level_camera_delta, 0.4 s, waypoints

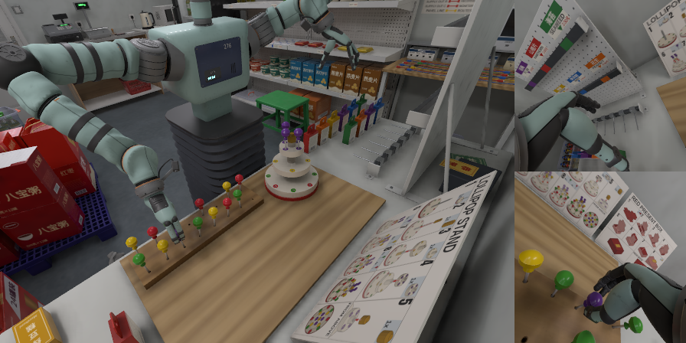R -237 482 399, 6 100 0, 50 -3 -87, 27, tips 13 19 105, 18 59 105, 4 58 106. L 234 220 803, 0 100 0, -96 0 28, 81, tips 13 10 103, 18 -89 104, 3 -90 105. Base. Camera 577, -4 61 79, 100 7 0

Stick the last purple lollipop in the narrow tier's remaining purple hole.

R500500500500499499491t500501500i500492500m500496499 L499500501500500500500 B500500500
